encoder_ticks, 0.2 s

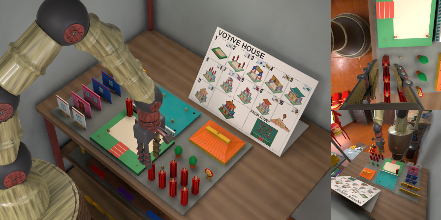R joints 18 6 39 111 0 23 -105, 432 -129 132, 0 0 -100, 100 -6 0, 36. Torso joints 253. Base. Camera -306 -777 1461, 52 41 -75, 62 -78 0
2253,2121,2496,3307,2052,2311,854,36,253,0,0,2048

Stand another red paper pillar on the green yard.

2253,2124,2499,3306,2053,2306,854,36,253,0,0,2048
